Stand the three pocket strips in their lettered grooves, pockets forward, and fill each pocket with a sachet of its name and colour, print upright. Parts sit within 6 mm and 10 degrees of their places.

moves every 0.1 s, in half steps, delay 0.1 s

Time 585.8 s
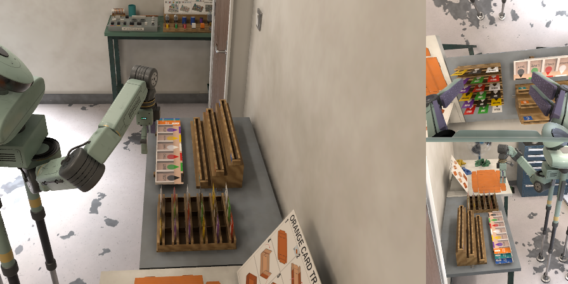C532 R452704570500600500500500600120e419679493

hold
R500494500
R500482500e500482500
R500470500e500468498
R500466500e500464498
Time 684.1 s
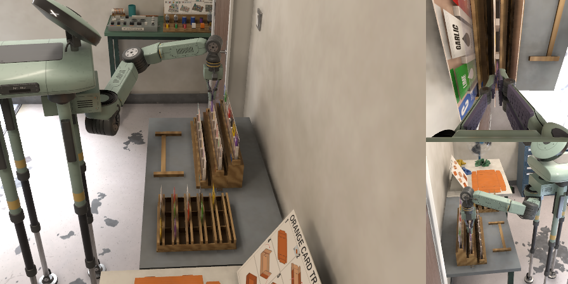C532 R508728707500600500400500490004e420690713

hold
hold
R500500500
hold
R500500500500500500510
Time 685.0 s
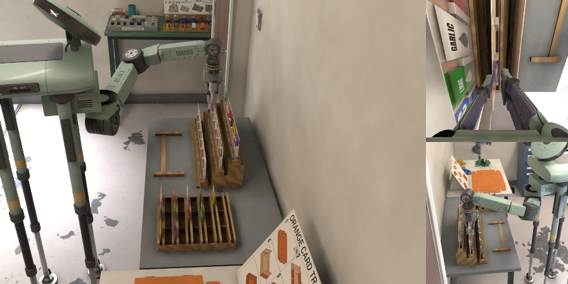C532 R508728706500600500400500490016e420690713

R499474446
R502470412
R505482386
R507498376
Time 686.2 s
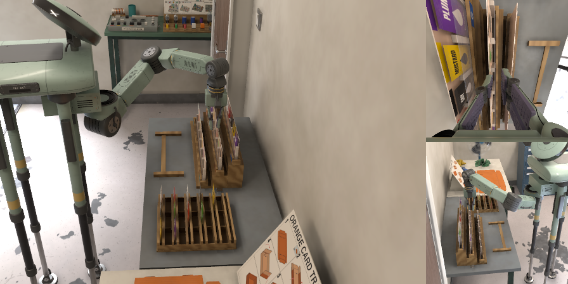C532 R511725635500600500400500490016e448681696

R507500372e579506438
R507502374e580516432
R507506372
R503512374498500500500
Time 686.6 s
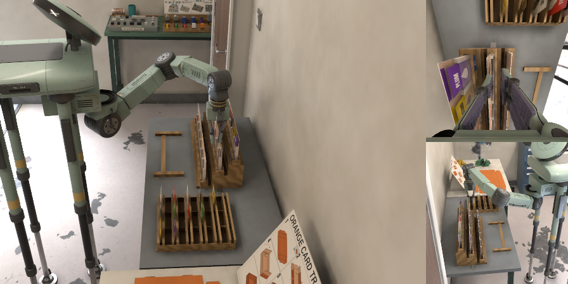C532 R513725607500600500400500490016e464681681

R499522376
R497536382e558524421
R493548382e560542419
R492554398e546538431
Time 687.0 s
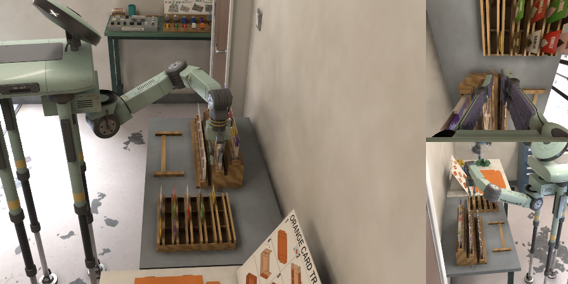C532 R512732581499600500400499490016e476685662

R496560420
R499548450
R500524480
hold
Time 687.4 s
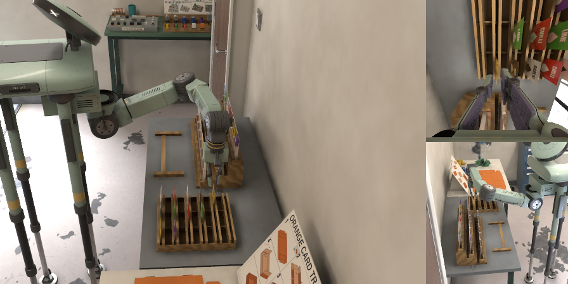C532 R511741569500600500400500490016e481690653

hold
hold
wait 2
R502500502
hold
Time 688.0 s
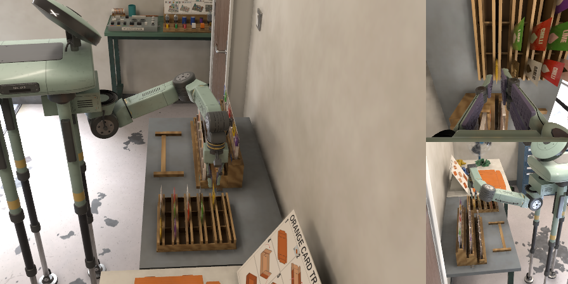C532 R511741569500600500400500491016e481690654

hold
R500498500
hold
R500506500
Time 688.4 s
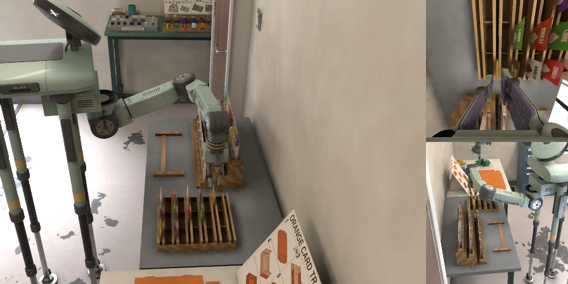C532 R512741569500600499400500490016e481690654

R500536500
R500560500500500500484
R500548500
hold
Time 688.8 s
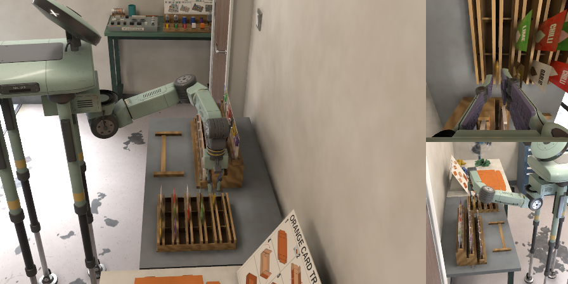C532 R512750569500600500400500491011e482694655

hold
hold
hold
hold
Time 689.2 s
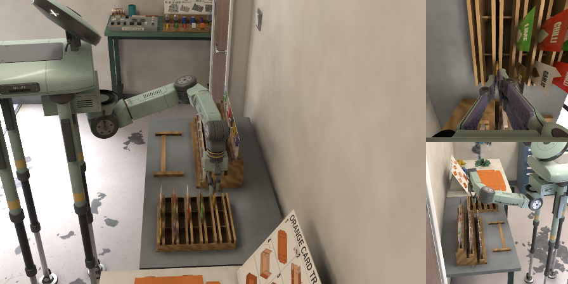C532 R512750569500600500400500491005e482694655

hold
R500492500
R500452500
R500406502
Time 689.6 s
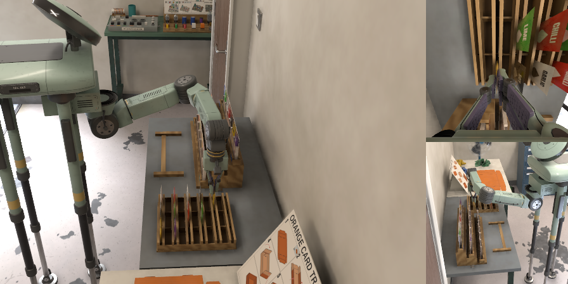C532 R512743569500600499400500490004e482692655

R500380508
R503376522
R503398556498500500500
R506424592496500500500
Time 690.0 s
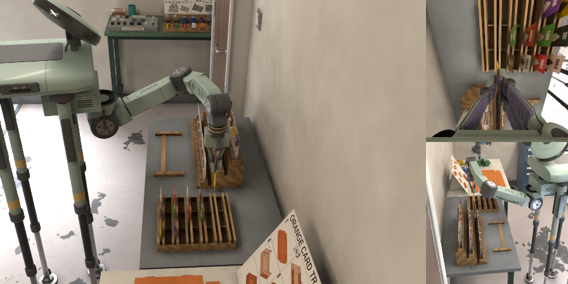C532 R512721575501600499400500491004e477681656

R507450618494500500500
R507464628492500500500
R505478630494500500500
R501486630496500502500
